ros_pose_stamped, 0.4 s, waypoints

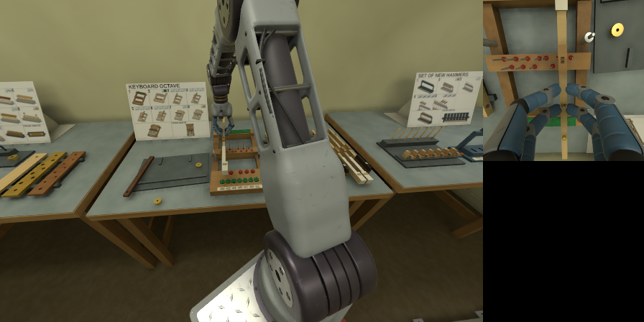R 886 -173 122, 0 -1 -100, 50 86 0, 5, tips 18 -10 145, 18 10 146, -18 10 145, -18 -10 145. Base. Head -35 43. Camera 289 142 542, 60 -42 -68, -58 -82 0
pose: {position: {x: 0.8858, y: -0.1730, z: 0.1215}, orientation: {x: 0.260, y: 0.965, z: -0.003, w: 0.002}}
gripper: {position: 0.0045}
thumb: {thumb_x: 0.0184, thumb_y: -0.0101, thumb_z: 0.1454}
index: {index_x: 0.0184, index_y: 0.0104, index_z: 0.1458}
middle: {middle_x: -0.0184, middle_y: 0.0102, middle_z: 0.1452}
ring: {ring_x: -0.0184, ring_y: -0.0104, ring_z: 0.1450}
base: {forward: 0.0000, left: 0.0000, turn_left: 0.000}
head: {pan: -0.614, tilt: 0.742}

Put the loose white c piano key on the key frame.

pose: {position: {x: 0.8962, y: -0.1582, z: 0.1070}, orientation: {x: 0.260, y: 0.965, z: -0.003, w: 0.002}}
gripper: {position: 0.0000}
thumb: {thumb_x: 0.0184, thumb_y: 0.0107, thumb_z: 0.1335}
index: {index_x: 0.0184, index_y: -0.0216, index_z: 0.1268}
middle: {middle_x: -0.0184, middle_y: -0.0187, middle_z: 0.1283}
ring: {ring_x: -0.0184, ring_y: 0.0185, ring_z: 0.1281}
